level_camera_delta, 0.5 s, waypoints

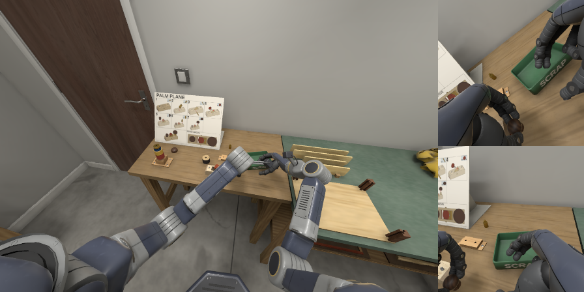R 198 542 433, -66 74 12, 18 0 98, 55, tips 15 12 124, 24 81 125, 7 81 125, -10 41 66, -21 39 60. L 92 555 417, 1 100 0, -9 0 -100, 18, tips 16 -28 124, 24 -61 125, 6 -62 125, -10 -41 57, -21 -41 52. Base. Head 6 43. Camera 625, 0 68 73, 100 0 0

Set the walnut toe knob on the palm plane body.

R480504502500500500501t500500500i500501501m500500500r500500499l501500500 L406472532500434500485t500488497i499506498m500506498r499497498l500499499 B500500500 E500500
